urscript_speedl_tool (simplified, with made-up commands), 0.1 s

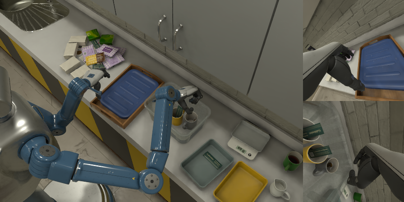R 154 1405 960, 51 82 -25, 43 0 90, 15, tips 24 41 155, 24 93 156, 9 62 105, -14 57 94, -30 56 84. L -400 1423 1159, 8 97 23, -29 25 -92, 130, tips 21 9 177, 30 -142 178, 6 -143 178, -18 -143 173, -39 -142 148. Camera 1612, -5 81 59, 100 7 0

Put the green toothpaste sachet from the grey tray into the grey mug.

right: speedl(in_tool([-0.090, -0.087, 0.065, 0.03, 0.11, 0.03]), a=5)
right: rq_move(203)
right: set_thumb([0.000, -0.019, 0.000])
right: set_index([0.000, 0.019, 0.000])
right: set_middle([0.000, 0.000, 0.000])
right: set_ring([0.000, 0.000, 0.000])
right: set_little([0.000, 0.000, 0.000])
left: speedl(in_tool([-0.001, 0.000, 0.000, 0.00, 0.00, 0.00]), a=5)
left: rq_move(11)
left: set_thumb([0.000, 0.000, 0.000])
left: set_index([0.000, 0.000, 0.000])
left: set_middle([0.000, 0.000, 0.000])
left: set_ring([0.000, 0.000, 0.000])
left: set_little([0.000, 0.000, 0.000])
